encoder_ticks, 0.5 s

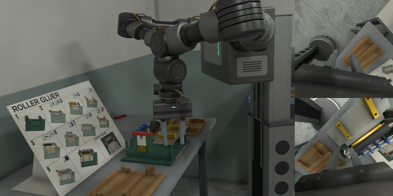R joints 100 3 -110 135 -69 -7 -84, 318 -73 159, 0 1 -100, 83 55 1, 36. L joints 111 63 -119 128 -76 1 58, 390 401 187, 0 0 -100, 100 -9 0, 38. Torso joints 789. Base. Camera 571 1337 527, -12 -97 -21, -99 13 -7
3186,2080,798,3589,1262,1971,1093,36,3309,2765,689,3508,1182,2055,2709,38,789,0,0,2048

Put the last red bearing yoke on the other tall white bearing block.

3203,2267,744,3621,1275,1955,1437,36,3309,2765,688,3509,1182,2055,2709,38,789,0,0,2048
